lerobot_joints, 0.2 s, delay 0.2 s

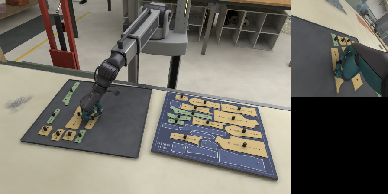R joints 14 81 102 -21 -50 36, 700 -203 12, 0 0 -100, 75 -66 0, 1, tips 18 33 104, 19 62 104, 7 36 87, -9 31 78, -19 32 71. Torso joints 599. Base. Camera 1341 106 685, -78 -8 -62, -14 99 4
{"j1.pos": 14.2, "j2.pos": 81.5, "j3.pos": 101.9, "j4.pos": -21.1, "j5.pos": -49.8, "j6.pos": 36.2, "grip.pos": 1, "thumb_x.pos": 17.8, "thumb_y.pos": 33.1, "thumb_z.pos": 104.2, "index_x.pos": 18.9, "index_y.pos": 61.8, "index_z.pos": 104.4, "middle_x.pos": 6.6, "middle_y.pos": 36.4, "middle_z.pos": 86.8, "ring_x.pos": -8.9, "ring_y.pos": 31.3, "ring_z.pos": 77.9, "little_x.pos": -18.6, "little_y.pos": 32.1, "little_z.pos": 70.5, "t1.pos": 598.8, "forward.pos": 0.0, "left.pos": 0.0, "turn_left.pos": 0.0}

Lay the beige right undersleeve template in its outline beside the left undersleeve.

{"j1.pos": 14.3, "j2.pos": 81.1, "j3.pos": 101.5, "j4.pos": -21.0, "j5.pos": -49.1, "j6.pos": 36.1, "grip.pos": 0, "thumb_x.pos": 17.7, "thumb_y.pos": 34.6, "thumb_z.pos": 102.3, "index_x.pos": 18.8, "index_y.pos": 56.9, "index_z.pos": 102.9, "middle_x.pos": 6.6, "middle_y.pos": 35.4, "middle_z.pos": 84.8, "ring_x.pos": -8.9, "ring_y.pos": 30.3, "ring_z.pos": 75.9, "little_x.pos": -17.6, "little_y.pos": 32.1, "little_z.pos": 68.5, "t1.pos": 598.8, "forward.pos": 0.1, "left.pos": 0.0, "turn_left.pos": 0.0}
